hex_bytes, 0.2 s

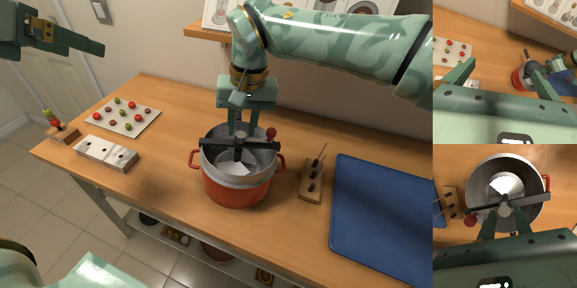R 56 315 340, -1 100 -1, -100 -1 7, 35. L -244 147 367, 51 60 62, 84 -21 -49, 110. Base. Camera 1392, 0 73 68, 100 0 0

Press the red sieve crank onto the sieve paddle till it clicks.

800800800800800800AFF800800800800800800000800800800
